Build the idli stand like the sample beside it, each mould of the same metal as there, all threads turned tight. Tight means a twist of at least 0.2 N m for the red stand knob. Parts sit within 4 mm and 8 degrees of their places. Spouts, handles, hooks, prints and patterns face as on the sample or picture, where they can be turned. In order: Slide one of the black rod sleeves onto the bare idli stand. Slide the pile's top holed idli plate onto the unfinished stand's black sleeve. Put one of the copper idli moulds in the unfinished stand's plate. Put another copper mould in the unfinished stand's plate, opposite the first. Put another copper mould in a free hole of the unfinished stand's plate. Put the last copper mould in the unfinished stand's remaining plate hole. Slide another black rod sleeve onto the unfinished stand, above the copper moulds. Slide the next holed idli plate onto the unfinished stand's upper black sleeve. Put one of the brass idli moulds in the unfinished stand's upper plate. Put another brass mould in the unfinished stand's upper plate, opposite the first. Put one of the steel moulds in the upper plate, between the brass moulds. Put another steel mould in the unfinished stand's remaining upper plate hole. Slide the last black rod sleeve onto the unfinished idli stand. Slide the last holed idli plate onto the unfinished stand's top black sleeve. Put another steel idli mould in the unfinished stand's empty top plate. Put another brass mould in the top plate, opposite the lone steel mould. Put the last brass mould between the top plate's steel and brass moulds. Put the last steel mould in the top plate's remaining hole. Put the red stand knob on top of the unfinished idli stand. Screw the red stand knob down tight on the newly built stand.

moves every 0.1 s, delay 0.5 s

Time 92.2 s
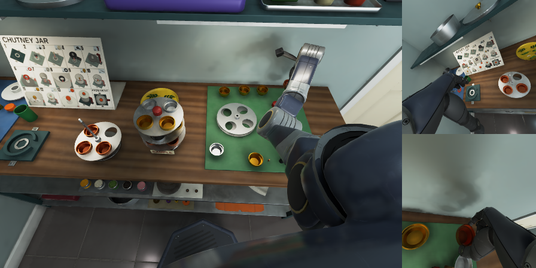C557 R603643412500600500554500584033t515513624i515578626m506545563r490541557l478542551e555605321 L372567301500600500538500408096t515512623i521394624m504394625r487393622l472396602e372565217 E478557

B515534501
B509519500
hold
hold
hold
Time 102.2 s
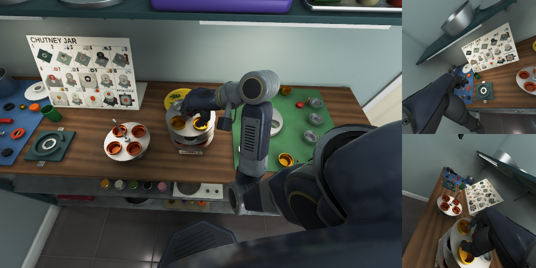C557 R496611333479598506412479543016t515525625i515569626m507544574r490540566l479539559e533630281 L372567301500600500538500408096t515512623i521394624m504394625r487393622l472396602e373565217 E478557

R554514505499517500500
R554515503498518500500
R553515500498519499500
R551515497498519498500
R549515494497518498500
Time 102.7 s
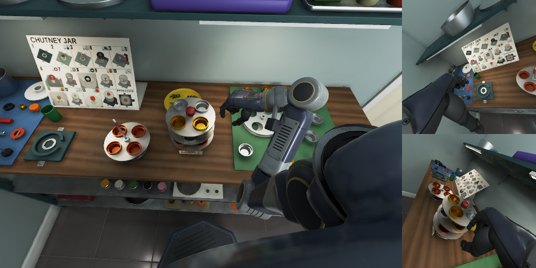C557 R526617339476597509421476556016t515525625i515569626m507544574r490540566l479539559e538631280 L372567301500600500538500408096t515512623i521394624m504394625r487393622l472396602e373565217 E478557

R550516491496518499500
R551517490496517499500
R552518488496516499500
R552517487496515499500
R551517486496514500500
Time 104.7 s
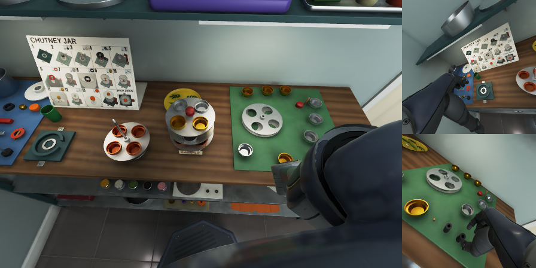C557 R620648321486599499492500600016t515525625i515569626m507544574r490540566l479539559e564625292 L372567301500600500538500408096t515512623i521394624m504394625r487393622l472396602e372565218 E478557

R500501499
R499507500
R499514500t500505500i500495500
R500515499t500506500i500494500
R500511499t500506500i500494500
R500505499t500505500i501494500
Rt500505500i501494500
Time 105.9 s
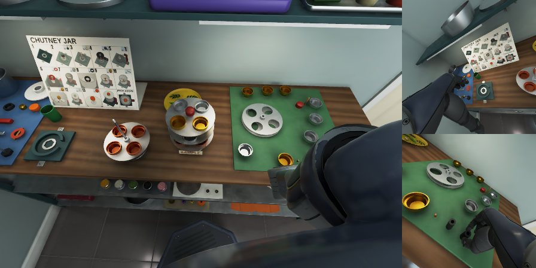C557 R620655321486599499492500600006t515532625i515561626m507544574r490540566l479539559e561626290 L372567301500600500538500408096t515512623i521394624m504394625r487393622l472396602e372565218 E478557

Rm500500497r500500497l501500498
R500500499m500500497r500500497l500500498
R499500499
Rm500500497r500500497l500501498
hold
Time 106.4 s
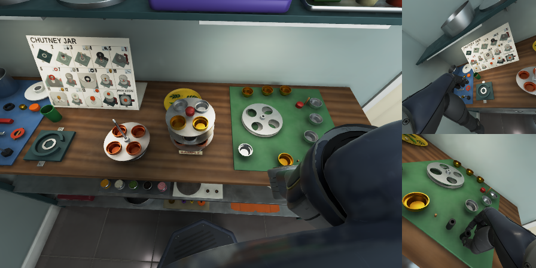C557 R620655321486599499492500600004t515532624i516560625m507544572r490540563l479539557e561627290 L372567301500600500538500408096t515512623i521394624m504394625r487393622l472396602e372565218 E478557

hold
R500490499m500501498r499501499l500501499
R499480500
R492474505502501500500
R482472512504501501500i501491497r500502499
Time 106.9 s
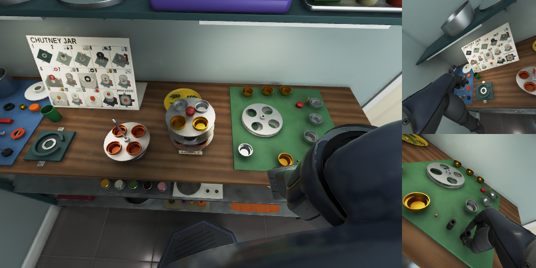C557 R619655321486599499492500600004t515533625i516560626m507544567r490540559l479540554e561627289 L372567301500600500538500408096t515512623i521394624m504394625r487393622l472396602e372565218 E478557

R469477518506500501500
R459483523508499501500e471508493
R453485521506497501500
R451485518504495501500
R450485515503493501500
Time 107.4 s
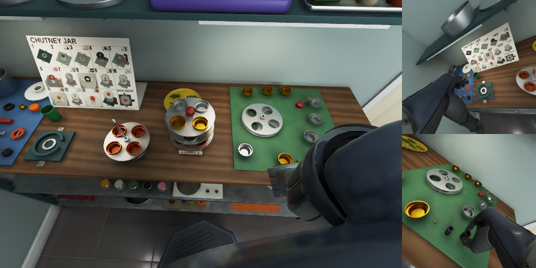C557 R617646323486599501492498600005t515533625i516560626m507545565r490541558l478541553e561626291 L372567301500600500538500408096t515512623i521394624m504394625r487393622l472396602e372565218 E478557

R450484513502492501500
R450483512501491501500
R450482512501490501500
R450482512502489501500
R451481512503488502500
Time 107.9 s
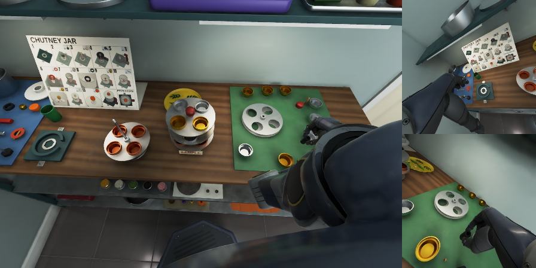C557 R593637334485598510487488598005t515533625i516560626m507545565r490543557l478541552e548630286 L372567301500600500538500408096t515512623i521394624m504394625r487393622l472396602e373565218 E478557

R452479511503488502500
R452478510503487502500
R452479509504486503500
R452479507504485503500
R451479504504484503500
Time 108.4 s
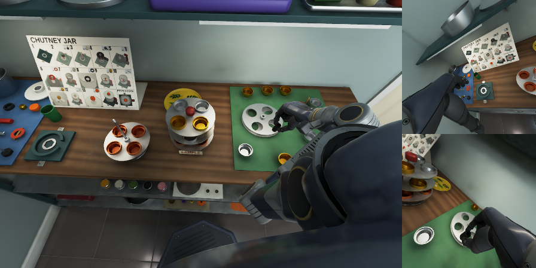C557 R565627341483598510469485594005t515533625i516560626m507545565r490543557l478541552e542632278 L372567301500600500538500408096t515512623i521394624m504394625r487393622l472396602e372565218 E478557

R451479501504483503500
R450483495503483503500
R449487491501484502500
R449491487500486501500
R449494484500488500500e488499497
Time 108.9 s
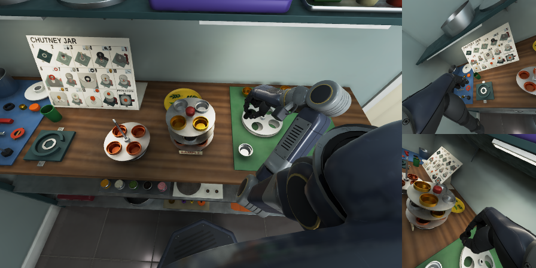C557 R538616347476597510447478582005t515533625i516560626m507545565r490543557l478541552e539631282 L372567301500600500538500408096t515512623i521394624m504394625r487393622l472396602e373565218 E478557

R448497483499491499500
R448498484499493499500
R448499486499496498500
R447501488498498498500
R447501491498500498500
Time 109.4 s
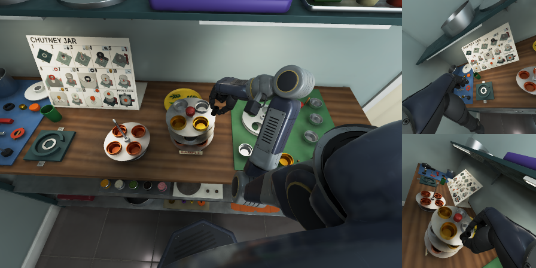C557 R509609342471596505426474562005t515533625i516560626m507545565r490543557l478541552e535629285 L372567301500600500538500408096t515512623i521394624m504394625r487393622l472396602e373565217 E478557

R447500495499502498500
R446498499499503498500
R446496503498503497500
R447492506497502497500
R448490509497502496500
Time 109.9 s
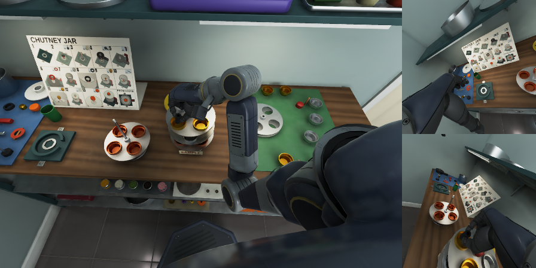C557 R480609335475597500419480555005t515533625i516560626m507545565r490543557l479541552e529629284 L372567301500600500538500408096t515512623i521394624m504394625r487393622l472396602e373565217 E478557

R452488509497502495500
R457486508496502495500
R465488506496501496500
R473492505497501497500
R484500504498501498500
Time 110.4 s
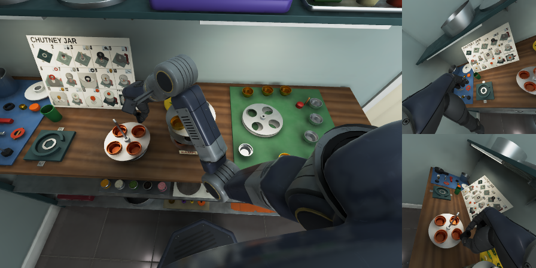C557 R450606335482598496420487559005t515533625i516560626m507545565r490543557l479541552e516622290 L372567301500600500538500408096t515512623i521394624m504394625r487393622l472396602e373565217 E478557

R492506503499500499500
R497507501
R500505500500500500500
hold
hold
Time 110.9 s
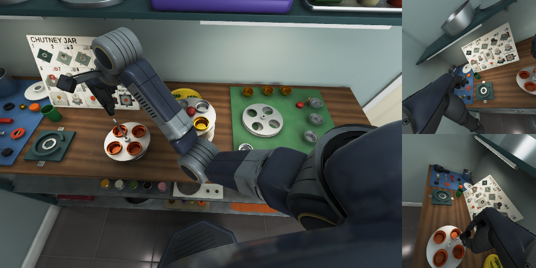C557 R430602339490599490421498562005t515533625i516560626m507545565r490543557l479541552e500608298 L372567301500600500538500408096t515512623i521394624m504394625r487393622l472396602e373565217 E478557

hold
hold
hold
R503499500
hold
Rt502509498i501492498
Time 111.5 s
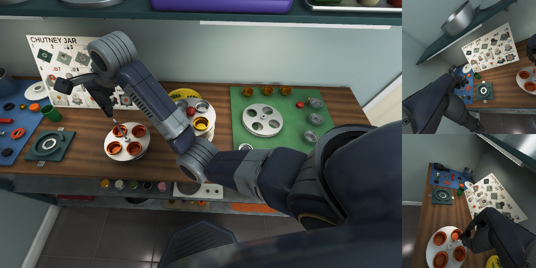C557 R428605339491599489421500562005t515533625i516560626m507545565r490543557l478541552e499607298 L372567301500600500538500408096t515512623i521394624m504394625r487393622l472396602e373565217 E478557

R502499499
hold
R502501499
R501507500
R501513501
R501514501
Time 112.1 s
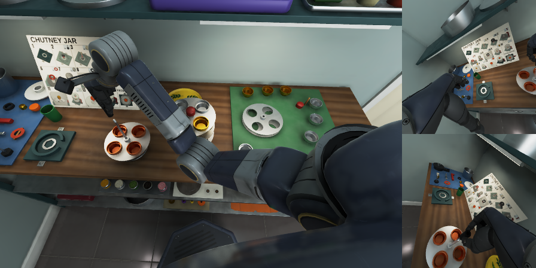C557 R428604339491599489421500562005t515533625i515560626m507545565r490543557l478541552e500608298 L372567301500600500538500408096t515512623i521394624m504394625r487393622l472396602e373565217 E478557

R502511500
R502508500
R501506499
R501503499
hold
